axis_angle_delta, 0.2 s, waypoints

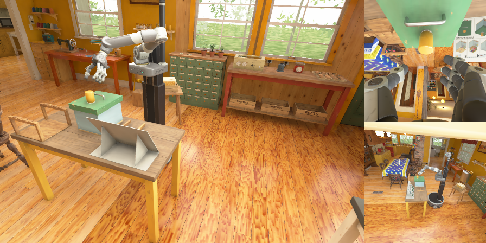R 632 41 404, 67 5 -74, -7 100 0, 84, tips 0 -55 176, 30 52 178, 0 53 178, -30 52 178. Base. Camera 1463 1311 844, -75 -44 -49, -53 85 4

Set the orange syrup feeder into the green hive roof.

done
